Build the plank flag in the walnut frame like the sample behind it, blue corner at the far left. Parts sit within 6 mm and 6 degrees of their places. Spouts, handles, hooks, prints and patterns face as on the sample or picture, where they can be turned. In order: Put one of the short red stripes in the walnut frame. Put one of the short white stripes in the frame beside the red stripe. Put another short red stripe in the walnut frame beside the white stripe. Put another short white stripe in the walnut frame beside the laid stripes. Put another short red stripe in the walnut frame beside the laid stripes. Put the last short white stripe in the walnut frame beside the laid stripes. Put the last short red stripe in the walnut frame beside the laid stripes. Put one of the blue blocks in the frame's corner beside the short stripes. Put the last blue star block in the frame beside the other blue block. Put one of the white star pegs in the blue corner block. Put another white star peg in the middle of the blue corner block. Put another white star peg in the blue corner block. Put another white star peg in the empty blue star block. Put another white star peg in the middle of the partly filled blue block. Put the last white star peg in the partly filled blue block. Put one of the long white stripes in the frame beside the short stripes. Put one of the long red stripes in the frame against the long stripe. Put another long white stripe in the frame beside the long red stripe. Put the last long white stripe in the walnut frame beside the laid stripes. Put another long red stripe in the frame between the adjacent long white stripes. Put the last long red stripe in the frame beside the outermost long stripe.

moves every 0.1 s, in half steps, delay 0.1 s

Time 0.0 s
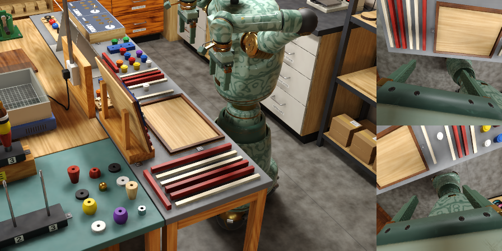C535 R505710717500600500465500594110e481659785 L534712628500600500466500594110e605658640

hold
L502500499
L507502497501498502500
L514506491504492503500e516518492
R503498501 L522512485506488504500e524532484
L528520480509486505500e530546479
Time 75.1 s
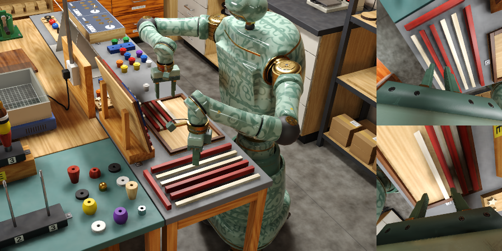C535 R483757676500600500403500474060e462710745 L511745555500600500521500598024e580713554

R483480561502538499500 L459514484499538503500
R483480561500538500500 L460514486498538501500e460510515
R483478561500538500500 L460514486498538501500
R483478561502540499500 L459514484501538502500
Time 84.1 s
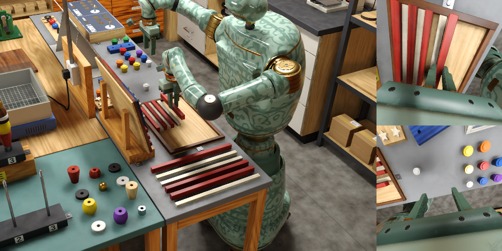C535 R464737736500600500454500589060e492702800 L493762664499600500589501546015e525722600

L507520501
L505526502
L500526500
L492516497
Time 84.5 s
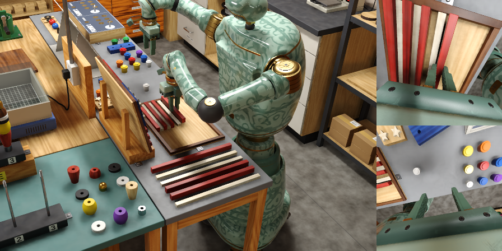C535 R464737736500600500454500589060e492702800 L494766664499600500589501546015e526725600

L485506496
L480500496501500502500
L483500497
L490500498
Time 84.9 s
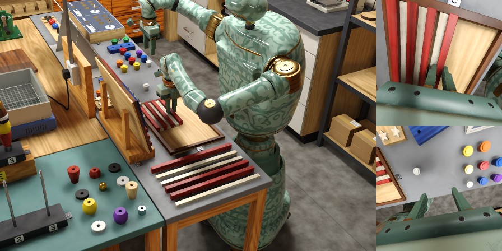C535 R464737736500600500454500589060e492702800 L490768663499600500589501546015e526727600

hold
hold
L501500502
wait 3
R493504521500500500507 L499500503500500500510
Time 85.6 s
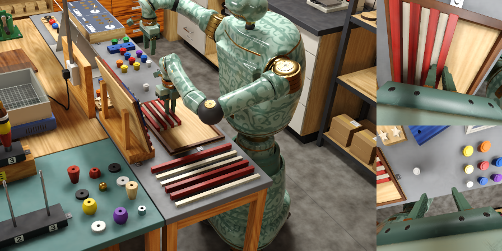C535 R465737736500600500454500589060e492702800 L489768663499600500589501546015e526727601

R483510544 L499498503500500500505
R473516568 L501494502e499502503
R463518584 L502486499e498498501
R460520592500502500500 L502480499
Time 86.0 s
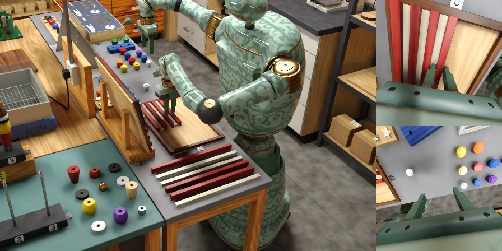C535 R461739745500600500454500589067e497704804 L489767663499600500589501546020e526727601

R459522595 L502474499500498500540
R460522597 L506466490500494500500
R462520596 L515462475500488500500
R461520594 L532464451500478500500
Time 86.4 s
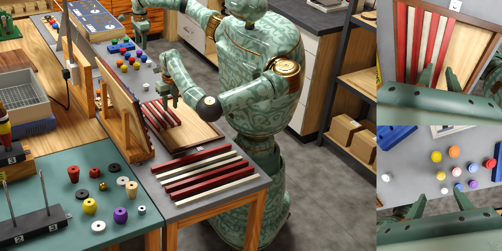C535 R452744765501600499454501589067e506708809 L490762662499600500588501548048e525723600

R458520593503502501500 L545472432500468500500
R459520595e503510501 L553476421499462498500e545470418
R459520595e496510497 L555478420499460498500
R457522596 L555478420499460498500
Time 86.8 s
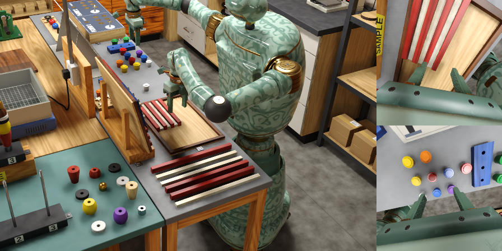C535 R443748785501600500455501589067e508709810 L498756649498600500576501565060e532715585

R457522596 L554478419499460498500
R458520593501502502500 L554478419499462498500
R459522591 L554478419499462498500e580476435
R468528576 L553478421501460497500
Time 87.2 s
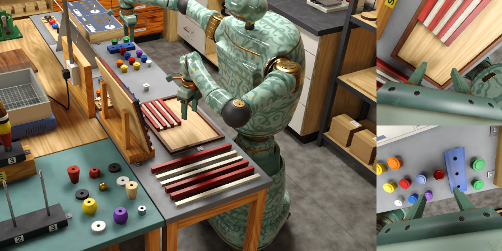C535 R434753805501600499456501590067e505709808 L510751632498600499554501584060e546708570

R476534556 L553478421499460498500
R485538529 L554480419499460498500
R494536510 L556480418499462498500
R498526501 L556478418500462500500
